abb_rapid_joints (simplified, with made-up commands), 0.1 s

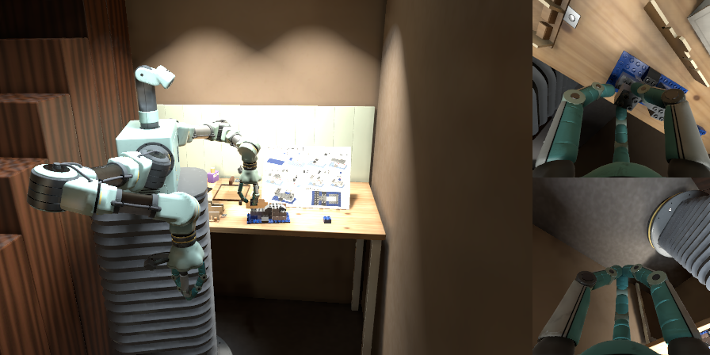R joints 67 124 -82 134 -114 86 84, 149 -518 170, 1 -1 -100, 14 99 0, 0, tips 0 -6 146, 7 5 146, -6 5 146. L joints 75 54 -88 126 -137 105 93, 389 238 94, 1 0 -100, 59 81 0, 30, tips 0 24 146, 17 -9 145, -22 -13 147. Torso joints 409. Base. Camera 226 -1427 810, 13 93 -34, 99 -14 -1
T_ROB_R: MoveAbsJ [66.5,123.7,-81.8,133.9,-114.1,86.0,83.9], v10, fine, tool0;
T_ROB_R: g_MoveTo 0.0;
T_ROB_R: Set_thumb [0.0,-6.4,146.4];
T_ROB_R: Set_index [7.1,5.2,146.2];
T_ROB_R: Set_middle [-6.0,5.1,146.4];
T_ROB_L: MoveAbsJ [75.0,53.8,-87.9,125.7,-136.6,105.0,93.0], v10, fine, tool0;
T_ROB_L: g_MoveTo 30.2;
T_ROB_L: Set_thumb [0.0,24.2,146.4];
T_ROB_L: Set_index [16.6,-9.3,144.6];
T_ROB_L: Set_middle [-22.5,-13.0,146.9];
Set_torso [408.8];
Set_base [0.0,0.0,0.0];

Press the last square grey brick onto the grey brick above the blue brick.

T_ROB_R: Set_thumb [0.0,-2.5,144.7];
T_ROB_R: Set_index [2.3,4.1,144.1];
T_ROB_R: Set_middle [-1.6,1.9,143.8];
T_ROB_L: MoveAbsJ [73.8,53.8,-88.4,125.2,-137.4,103.9,92.7], v50, fine, tool0;
T_ROB_L: g_MoveTo 15.2;
T_ROB_L: Set_thumb [0.0,19.4,144.4];
T_ROB_L: Set_index [16.9,-9.6,144.6];
T_ROB_L: Set_middle [-18.6,-7.4,145.0];
Set_base [0.1,-0.1,0.0];
